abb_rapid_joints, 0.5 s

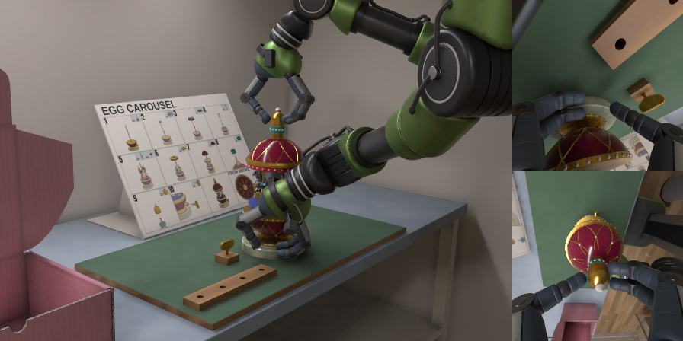R joints -28 11 99 -1 -74 -164, 517 33 258, -11 11 -99, -96 -26 8, 27, tips 0 -23 129, 12 22 131, -12 22 131. L joints -31 -4 72 -64 -52 -64, 485 91 32, 39 -8 -92, 69 68 24, 30, tips 0 24 130, 12 -23 130, -12 -22 130. Torso joints 818. Base. Camera -168 923 422, 62 -75 -22, -77 -64 3
T_ROB_R: MoveAbsJ [-28.0,11.4,98.9,-1.5,-74.1,-164.2], vmax, fine, tool0;
T_ROB_R: g_MoveTo 27.4;
T_ROB_R: Set_thumb [0.0,-22.6,129.1];
T_ROB_R: Set_index [11.5,21.6,130.7];
T_ROB_R: Set_middle [-11.5,22.1,130.6];
T_ROB_L: MoveAbsJ [-31.0,-4.1,72.1,-64.0,-52.0,-64.4], vmax, fine, tool0;
T_ROB_L: g_MoveTo 29.7;
T_ROB_L: Set_thumb [0.0,24.1,129.7];
T_ROB_L: Set_index [11.5,-23.3,130.5];
T_ROB_L: Set_middle [-11.5,-22.1,130.4];
Set_torso [818.0];
Set_base [0.0,0.0,0.0];

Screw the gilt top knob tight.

T_ROB_R: MoveAbsJ [-28.9,11.3,99.1,-6.4,-74.7,-156.4], vmax, fine, tool0;
T_ROB_R: g_MoveTo 17.6;
T_ROB_R: Set_thumb [0.0,-18.5,129.1];
T_ROB_R: Set_index [11.5,17.5,130.1];
T_ROB_R: Set_middle [-11.5,17.0,129.7];
T_ROB_L: MoveAbsJ [-31.5,-3.6,70.1,-65.4,-52.3,-62.9], vmax, fine, tool0;
T_ROB_L: g_MoveTo 39.3;
T_ROB_L: Set_thumb [0.0,24.0,129.8];
T_ROB_L: Set_index [11.5,-23.4,130.4];
T_ROB_L: Set_middle [-11.5,-41.1,137.4];
Set_base [-0.1,-0.1,0.0];
